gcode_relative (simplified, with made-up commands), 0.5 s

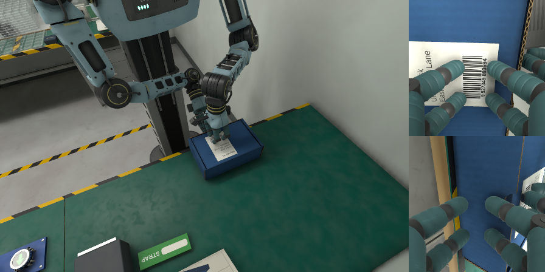R 304 33 49, 81 -15 -57, 56 -10 82, 15, tips 18 -16 131, 19 16 131, -19 15 131, -19 -15 131. L 370 21 89, 2 0 -100, -99 16 -2, 20, tips 19 17 131, 19 -19 132, -19 -19 132, -19 17 131. Base. Camera 724 -239 659, -53 31 -79, 56 83 -5

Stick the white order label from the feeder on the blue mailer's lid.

T1 G91 G1 X0.0 Y0.0 Z0.0 A0.0 B0.0 C0.0 S15.0
T2 G91 G1 X-0.1 Y0.4 Z0.2 A0.0 B0.0 C0.0 S13.2
T2 M100 (index) 0.0 2.5 -0.6
T2 M100 (middle) 0.0 -5.3 0.9
